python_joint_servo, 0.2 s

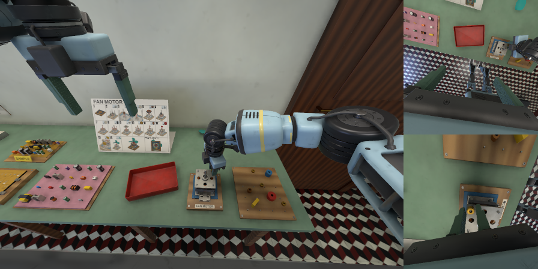R joints 108 14 -110 88 -88 71 -35, 473 -34 109, 0 -1 -100, -94 -33 0, 23. L joints 130 44 -74 108 118 -115 72, 377 212 463, 0 0 -100, 0 -100 0, 110. Torso joints 479. Base. Head 2 42. Camera 145 3 607, 74 3 -67, 3 -100 0
right.servo_j([1.879, 0.238, -1.914, 1.538, -1.535, 1.241, -0.616])
right.gripper.move(0.023)
left.servo_j([2.265, 0.774, -1.283, 1.878, 2.065, -1.999, 1.260])
left.gripper.move(0.110)
torso.move(0.479)
base.move(0.000, 0.000, 0.000)
head.move(0.034, 0.734)

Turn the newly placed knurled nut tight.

right.servo_j([1.879, 0.235, -1.918, 1.533, -1.531, 1.240, -1.103])
left.servo_j([2.263, 0.775, -1.285, 1.879, 2.064, -1.998, 1.259])
